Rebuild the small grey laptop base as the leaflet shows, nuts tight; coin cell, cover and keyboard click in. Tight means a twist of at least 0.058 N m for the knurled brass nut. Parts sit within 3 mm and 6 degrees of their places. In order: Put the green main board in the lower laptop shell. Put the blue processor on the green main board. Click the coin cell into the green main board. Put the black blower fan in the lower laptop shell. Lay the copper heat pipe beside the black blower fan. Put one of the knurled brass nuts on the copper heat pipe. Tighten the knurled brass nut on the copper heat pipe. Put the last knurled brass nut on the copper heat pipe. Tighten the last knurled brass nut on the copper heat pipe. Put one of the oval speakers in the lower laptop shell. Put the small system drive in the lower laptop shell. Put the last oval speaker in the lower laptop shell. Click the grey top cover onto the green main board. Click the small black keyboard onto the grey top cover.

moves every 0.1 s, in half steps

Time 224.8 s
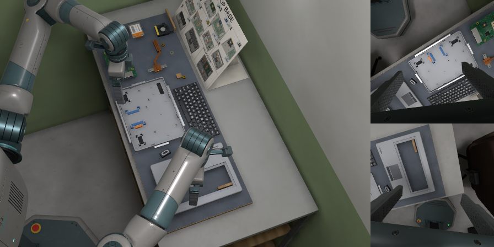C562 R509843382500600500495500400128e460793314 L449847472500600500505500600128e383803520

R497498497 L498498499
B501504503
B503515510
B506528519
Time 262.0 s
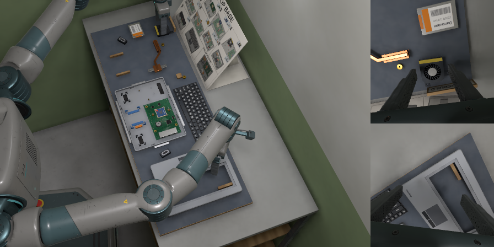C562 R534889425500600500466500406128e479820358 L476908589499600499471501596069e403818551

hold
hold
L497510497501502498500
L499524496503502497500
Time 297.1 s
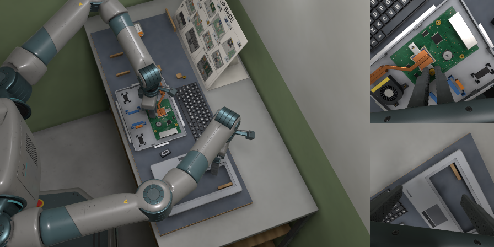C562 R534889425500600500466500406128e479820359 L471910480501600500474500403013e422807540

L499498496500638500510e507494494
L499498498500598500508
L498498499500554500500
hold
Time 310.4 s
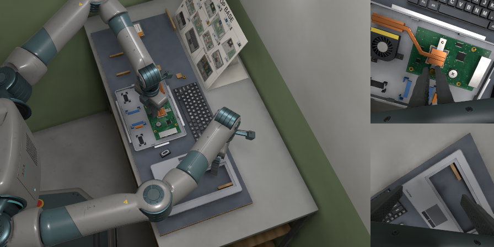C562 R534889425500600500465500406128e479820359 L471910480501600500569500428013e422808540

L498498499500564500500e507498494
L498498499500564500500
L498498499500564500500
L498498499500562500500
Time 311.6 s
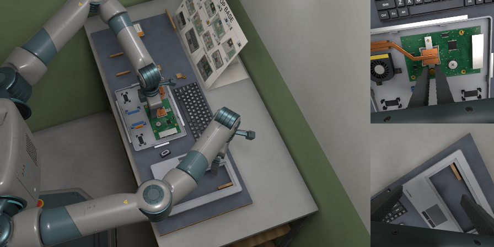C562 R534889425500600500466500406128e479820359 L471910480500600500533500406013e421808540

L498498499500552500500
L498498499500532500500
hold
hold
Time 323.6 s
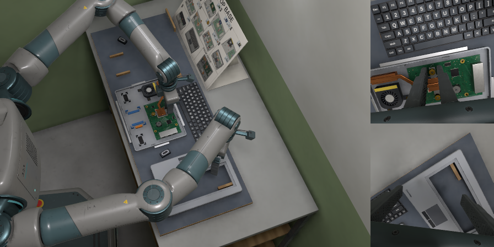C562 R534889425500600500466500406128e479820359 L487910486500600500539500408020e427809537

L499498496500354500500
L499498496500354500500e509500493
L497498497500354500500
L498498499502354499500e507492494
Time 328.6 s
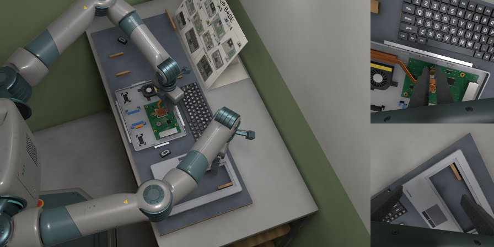C562 R534889425500600500466500406128e479820359 L487910486500600500561500421012e427809537

L499498496500644500500e505504496
L499498496500644500500
L497498497500646500500
L498496499500638500510e505506496
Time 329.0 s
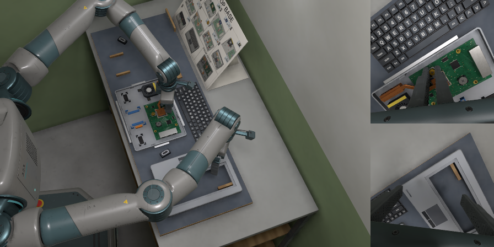C562 R534889425500600500466500406128e479820359 L487910486500600500483500402012e427809537

L498496499500600500509
L498496499500554500500
hold
L499498498500498500500
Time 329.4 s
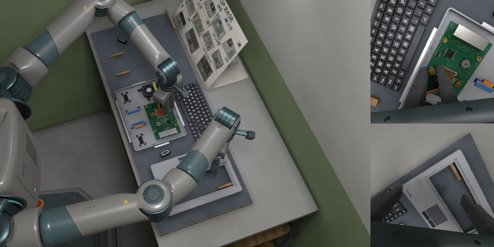C562 R534889425500600500466500406128e479820359 L487910486500600500442500418021e427809537

L499498498500454500500
L499498498500408500500e509502493
L498498499500374500500
L498498499502360499500e507496494
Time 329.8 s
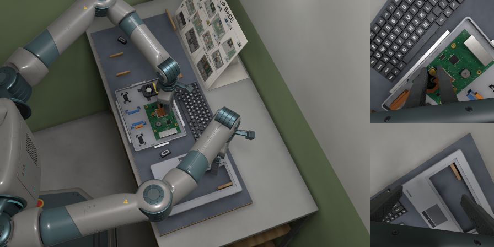C562 R534889425500600500466500406128e479820359 L487910486500600500479500402021e427809537

L497498497502356499500
L497498497502354499500e507496494
L497496497500354500500
L498496499500354500500e503494497
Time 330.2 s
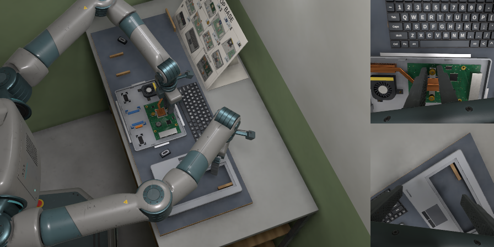C562 R534889425500600500466500406128e479820359 L487910486500600500558500419021e427809536

L499496498499354498500
L499498498502354499500
L499498498502354499500e509502493
L498498499500354500500
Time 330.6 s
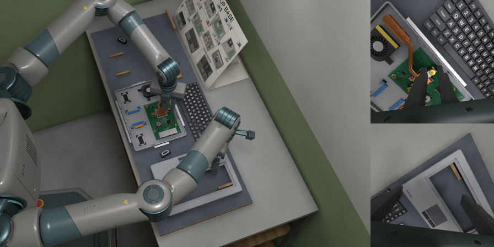C562 R534889425500600500466500406128e479820359 L487910486500600500599500489021e427809536

L498498499500354500500e503496497
L498498499500354500500
L498496499500356500500e510494491
L497498497500356500500
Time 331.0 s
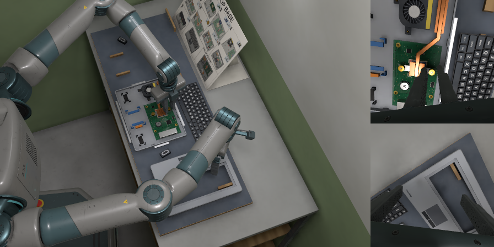C562 R534889425500600500466500406128e479820359 L487910486500600500575500566021e427808536

L497498497500354500500
L497498497500354500500e507498494
L499498498500354500500
L499496498500354500500
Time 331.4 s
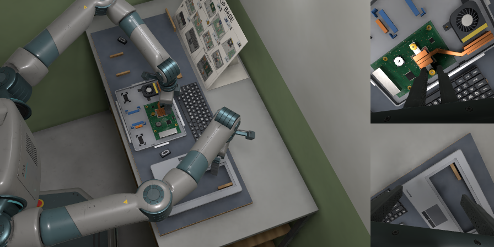C562 R534890425500600500466500406128e479820359 L487910486500600500501500600021e427807536

L499496498500354500500e507496494
L498496499500354500500
L498498499502354499500
L498498499502354499500e509500493
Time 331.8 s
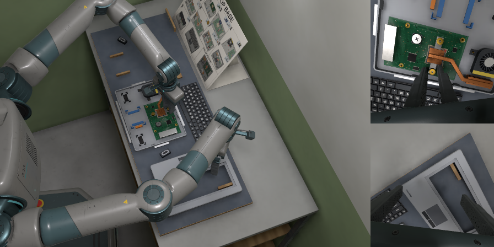C562 R534889425500600500466500406128e479820359 L487910486500600500426500567021e427806536

L498498499500354500500
L499498498500362500500e507494494
L498498499500402500500
L498498499500446500500
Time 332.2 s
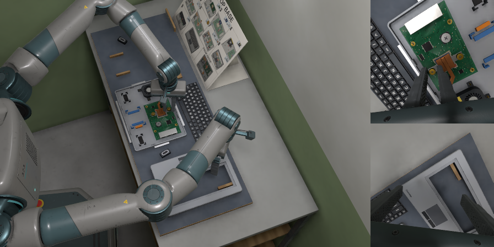C562 R534890425500600500466500406128e479820359 L487910486500600500400500497021e428805535

L497496497
L497498497500494500479
hold
hold
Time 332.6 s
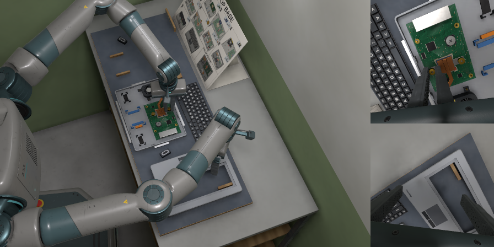C562 R534889425500600500466500406128e479820359 L487910486500600500401500488013e428805535

hold
hold
hold
L499498498500548500500
L499498498500594500500
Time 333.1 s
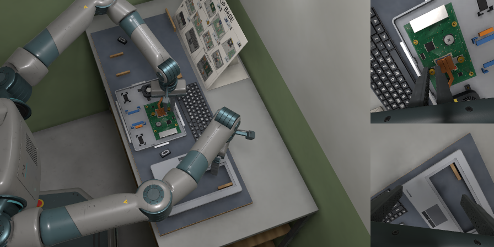C562 R534889425500600500466500406128e479820359 L487910486500600500400500500013e428805535

L499498498500630500500e502506499
L498498499500640500500
L498498499500644500500
L498498499500646500500e502506499
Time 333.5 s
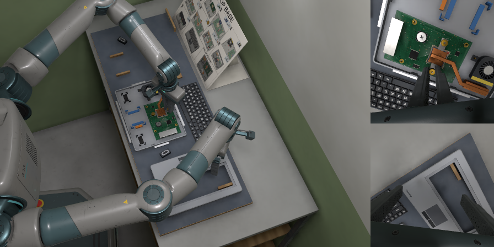C562 R534890425500600500466500406128e479820359 L487910486500600500431500572013e428806536

L498498499500646500500
L498498499500646500500
L499498498500646500500e502504499
L499498498500646500500
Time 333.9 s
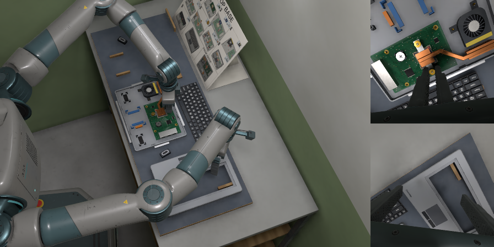C562 R534889425500600500466500406128e479820359 L487910486500600500507500600013e427807536

L499498498500646500500
L498498499500646500500e502506499
L498498499500646500500
L498498499500646500500e505504496
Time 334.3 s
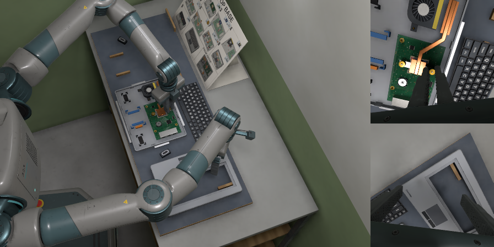C562 R534889425500600500466500406128e479820359 L487910486500600500579500561013e427808536

L497498497500646500500
L497498497500646500500e505504496
L498498499500644500500
L499498498500644500500e505504496
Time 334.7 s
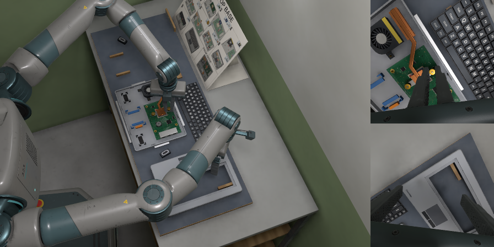C562 R534890425500600500466500406128e479820359 L487910486500600500598500483013e427808536

L499498498500646500500
L499496498500646500500e505504496
L499496498500646500500
L499496498500646500500e505504496
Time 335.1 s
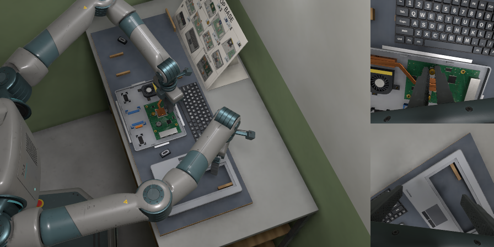C562 R534889425500600500466500406128e479820359 L487910486500600500553500415013e427809537

L499496498500646500500
L499496496500646500500e505504496
L499498496500646500500
L499498496500638500510e503500497
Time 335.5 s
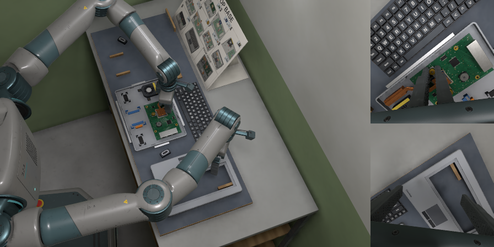C562 R534889425500600500466500406128e479820359 L487910486500600500472500404015e427809537

L498496499500600500508
L498496499500546500500
L498498499500474500500
L498498499500414500500
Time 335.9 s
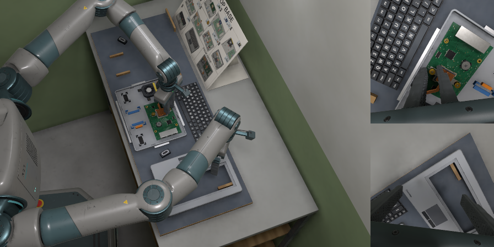C562 R534889425500600500466500406128e479820359 L487910486500600500453500412021e427809537

L498498499500376500500e505500496
L498498499500360500500
L498498499500354500500
L497498497502354499500e507496494
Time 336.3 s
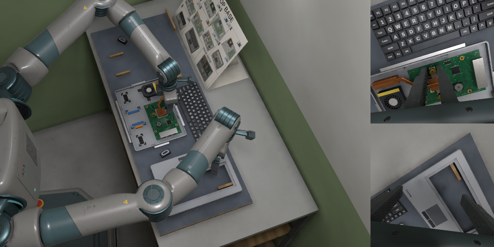C562 R534889425500600500466500406128e479820359 L487910486500600500530500405021e427809537

L498498499502354499500
L499496496502354499500
L499496496500354500500e505500496
L499496498500354500500
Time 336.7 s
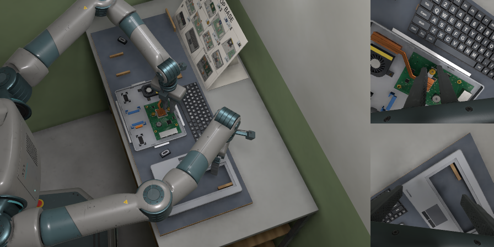C562 R534889425500600500466500406128e479820359 L487910486500600500591500459021e427809536

L498498499500354500500e503494497
L498498499502354499500
L498498499502354499500
L499498498502354499500e507496494
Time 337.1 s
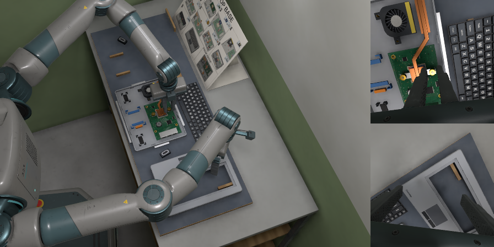C562 R534889425500600500466500406128e479820359 L487910486500600500592500540021e427808536

L498498499500354500500
L497498497500356500500
L498498499500354500500e503496497
L498498499500354500500
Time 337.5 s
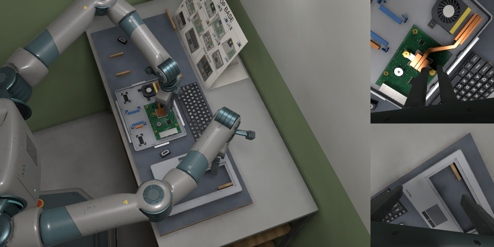C562 R534889425500600500466500406128e479820359 L487910486500600500541500591021e427808536

L499496498500354500500
L499496496500354500500e505500496
L498498499500354500500
L498498499502354499500e507496494
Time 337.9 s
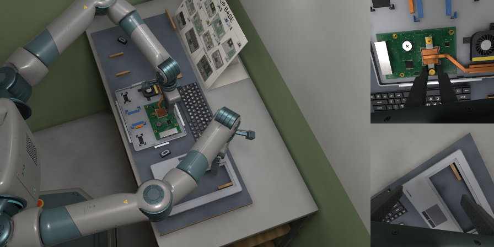C562 R534889425500600500466500406128e479820359 L487910486500600500450500587021e427807536

L498498499502356499500
L499496496500356500500e507496494
L499496496500354500500
L498498499499362498500e507496494
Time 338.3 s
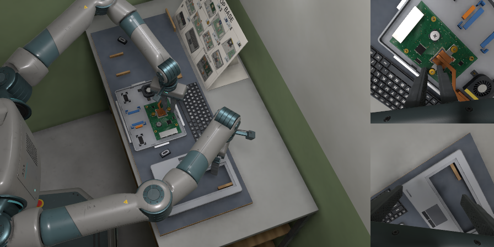C562 R534889425500600500466500406128e479820359 L487910486500600500402500522021e428806535

L498498499500400500500
hold
L498496499500480500500
L498498499502494499479
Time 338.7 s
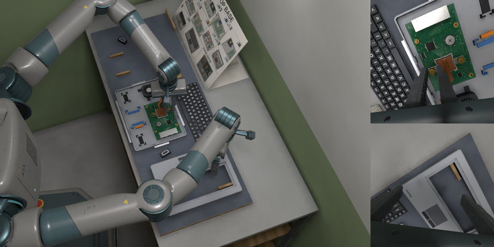C562 R534889425500600500466500406128e479820359 L487910486500600500401500488020e428805535

hold
hold
hold
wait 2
L497498497500542500500
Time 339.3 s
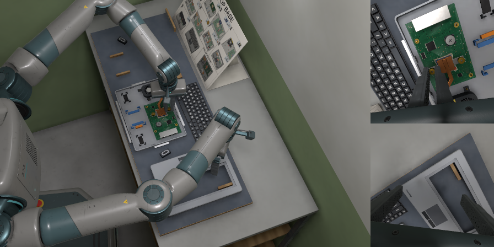C562 R534889425500600500466500406128e479820359 L487910486500600500401500489012e428805535

L497498497500584500500
L497498497500616500500e502508499
L499498498500626500500
L499498498500630500500e505504496
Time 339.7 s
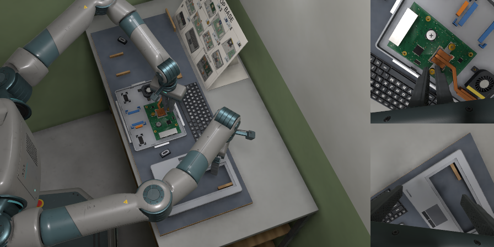C562 R534890425500600500466500406128e479820359 L487910486500600500413500550012e428806535

L499498498500630500500
L498498499500630500500
L498498499500630500500e502506499
L498498499500630500500
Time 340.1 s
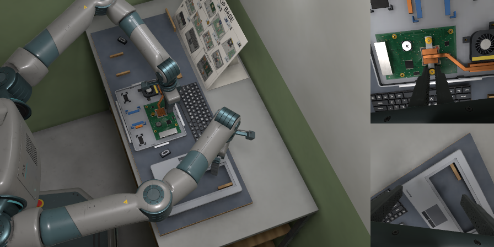C562 R534889425500600500465500406128e479820359 L487910486500600500470500595012e427807536

L498498499500630500500
L499498498500630500500e505504496
L499498498500630500500
L499498498500630500500
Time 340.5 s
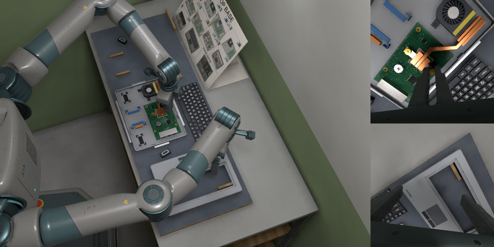C562 R534889425500600500466500406128e479820359 L487910486500600500543500590012e427807536

L498498499500632500500e505506496
L498498499500632500500
L498498499502628499500
L498498499502608499500e505504496
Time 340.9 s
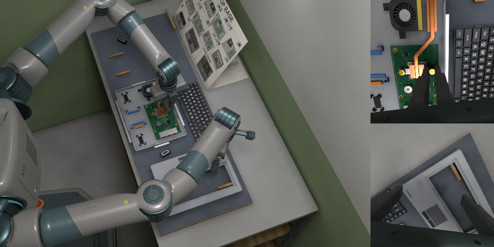C562 R534889425500600500466500406128e479820359 L487910486500600500593500537012e427808536

L498498499502588499500
L498498499500572500500
L498498499500566500500
L498498499500564500500
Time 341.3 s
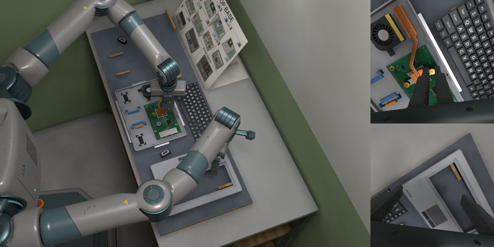C562 R534889425500600500466500406128e479820359 L487910486500600500600500495012e427809536

L499498498500564500500e505502496
L499498498500562500500
L499498498500562500500
L499498498500562500500
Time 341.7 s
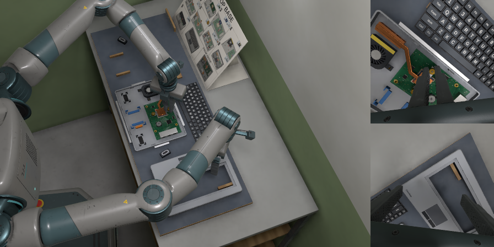C562 R534889425500600500466500406128e479820359 L487910486500600500593500464012e427809536

L499498498500564500500e503498497
L499498498500564500500
L499498498500562500500
L499498498500562500500
